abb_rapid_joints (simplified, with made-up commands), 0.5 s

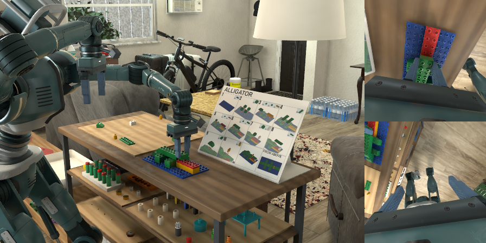R joints 124 39 -90 115 -56 98 -101, 331 -120 327, 0 0 -100, 0 -100 0, 110. L joints 88 22 -101 69 -87 79 6, 560 124 61, -1 0 -100, -66 -75 0, 30. Torso joints 385. Base. Camera 825 -1292 590, -18 95 -27, 98 18 -1
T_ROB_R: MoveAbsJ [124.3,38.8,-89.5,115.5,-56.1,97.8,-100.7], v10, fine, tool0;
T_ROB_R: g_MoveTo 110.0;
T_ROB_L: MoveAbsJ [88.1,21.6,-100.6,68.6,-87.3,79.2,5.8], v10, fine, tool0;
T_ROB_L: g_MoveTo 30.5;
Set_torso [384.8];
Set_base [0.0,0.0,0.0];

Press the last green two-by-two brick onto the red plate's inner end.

T_ROB_R: MoveAbsJ [124.3,38.7,-89.5,115.4,-56.2,97.8,-100.8], v10, fine, tool0;
T_ROB_L: MoveAbsJ [87.4,21.7,-100.9,68.7,-87.8,78.5,5.9], v20, fine, tool0;
T_ROB_L: g_MoveTo 0.0;
Set_base [0.0,-0.1,0.0];
